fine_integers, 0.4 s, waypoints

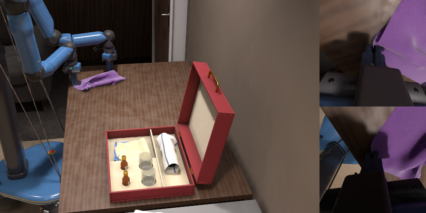R 284 84 13, 4 -1 -100, 97 -26 4, 4. L 505 213 13, -2 -3 -100, -58 -81 3, 8. Base. Camera 338 -2077 1172, 18 83 -53, 98 -20 1
28356,8380,1307,24663,18991,346,384,50493,21287,1303,29598,-9520,-131,757,0,0,0

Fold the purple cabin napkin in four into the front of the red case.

28616,8263,981,24664,18991,344,0,50365,21068,885,29614,-9525,-267,452,6,4,0
